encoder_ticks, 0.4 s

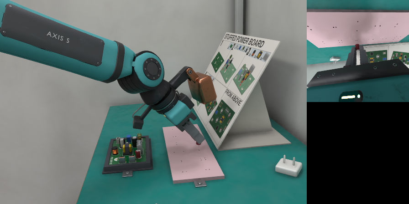R joints -8 4 113 -19 30 29, 781 70 46, 58 -8 -81, 13 99 0, 12. Camera 430 -477 344, 38 88 -29, 90 -42 -8
1953,2088,3328,1836,2393,2379,12

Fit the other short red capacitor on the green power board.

1982,2030,3350,2111,2404,1948,8
